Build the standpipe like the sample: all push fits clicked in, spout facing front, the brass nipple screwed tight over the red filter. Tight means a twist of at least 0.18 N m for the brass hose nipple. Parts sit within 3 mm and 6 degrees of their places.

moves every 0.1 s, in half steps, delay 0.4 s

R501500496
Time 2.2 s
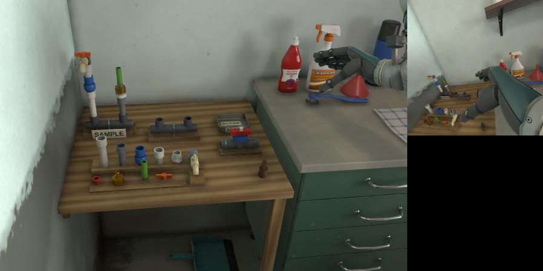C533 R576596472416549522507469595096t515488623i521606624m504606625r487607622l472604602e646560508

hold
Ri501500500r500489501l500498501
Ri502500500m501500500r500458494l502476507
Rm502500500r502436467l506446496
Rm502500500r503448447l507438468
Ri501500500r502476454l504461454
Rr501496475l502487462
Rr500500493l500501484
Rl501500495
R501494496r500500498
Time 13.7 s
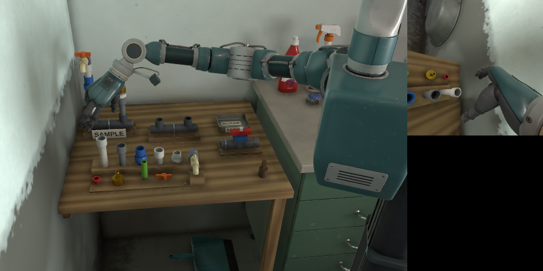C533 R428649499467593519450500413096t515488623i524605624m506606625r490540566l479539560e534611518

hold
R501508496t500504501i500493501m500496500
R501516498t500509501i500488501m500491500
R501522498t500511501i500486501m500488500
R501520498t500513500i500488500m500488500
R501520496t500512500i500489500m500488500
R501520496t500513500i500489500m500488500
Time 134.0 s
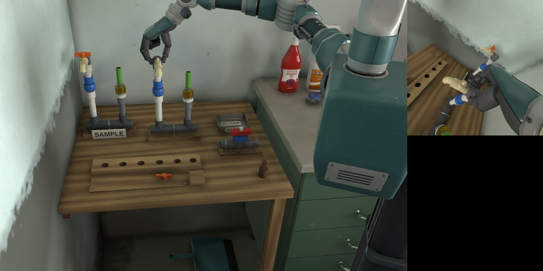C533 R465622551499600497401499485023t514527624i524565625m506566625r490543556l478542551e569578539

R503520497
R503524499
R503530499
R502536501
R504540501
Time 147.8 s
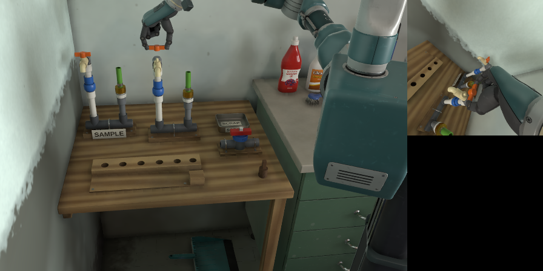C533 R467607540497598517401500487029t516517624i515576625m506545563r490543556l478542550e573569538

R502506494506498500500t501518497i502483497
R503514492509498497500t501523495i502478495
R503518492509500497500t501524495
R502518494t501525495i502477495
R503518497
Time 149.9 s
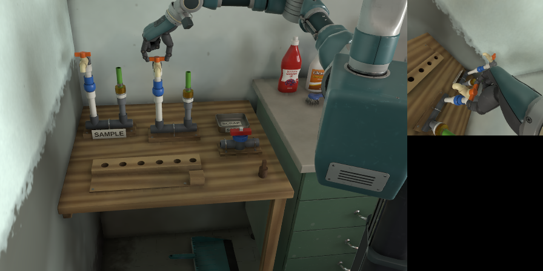C533 R467617540497597523401500486028t514518624i514577625m506545563r490543556l478542550e573571539

R502504501
R503500499
R503496499
R503496497
hold
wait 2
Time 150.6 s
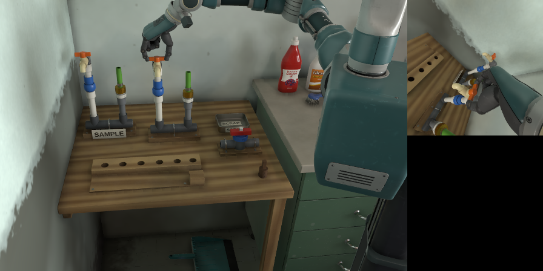C533 R466616541498597523401501486028t515518624i514577625m506545563r490543556l478542550e573571539

hold
R503496497
hold
Rt500524494i503476494
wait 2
R501500496t500512498i502488498
Rt501500500i501500500
Rt500499500i500501500
R503500497t500498500i500501500
Rt500498500i500502500
Rt500498500i500502500
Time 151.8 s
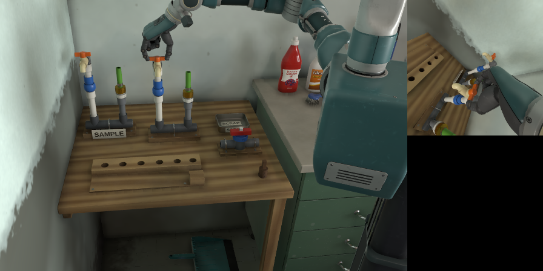C533 R467616541498597523401501486029t515517624i514577625m506545563r490543556l478542550e574571539

Rt500494500i500506500m500499504r500499504l500499503
Rt500495500i500504500m500499507
Rt500497500i501502500m500498508r500498507l501498506
R501490496t500499500m500500506l501499503
R501474496m500500504r500500503l500500502e497488497
R509458491501500503500t500497500i500503500m500501503r500500502l500500502e507486498
R523448480504500506500r500500502e525490502
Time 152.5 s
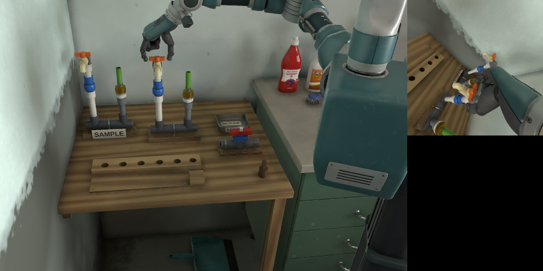C533 R467616541498597523401502486038t515510624i514584625m506544568r490542559l478541553e574571539

R545454466507500511500t500495500i500505500r500499503e548502508
R566470453510500514500l500500502e572516511
R583486441511500516500e587532512
R586490438511498516500e590538509
R580492442510498516500
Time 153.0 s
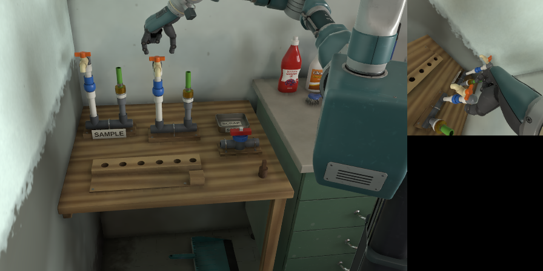C533 R469608539496597525401499486042t515508625i515586625m506544574r490541565l478540558e576569539

R570494447509500511500
R556494458508500509500
R540496467504500506500
R527496477
R515498488
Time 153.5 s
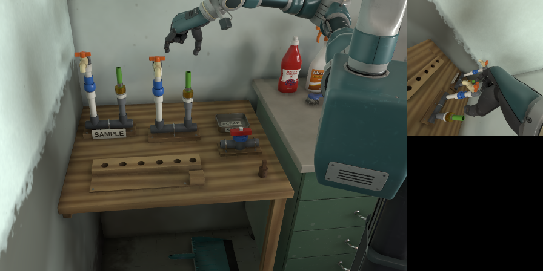C533 R488604526482593533402486485047t515505625i515589625m506544574r490540566l478540559e596576541

hold
hold
hold
hold
hold
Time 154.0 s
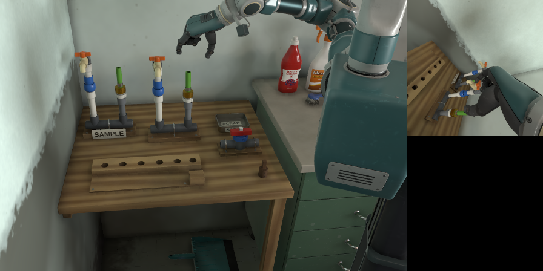C533 R496604521479591536403483485047t515505625i515589625m506544574r490540566l478540559e603581540

hold
hold
hold
hold
hold
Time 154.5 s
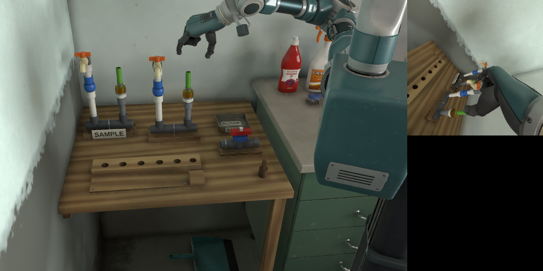C533 R496604521479591536403484485047t515505625i515589625m506544574r490540566l478540559e603581540

hold
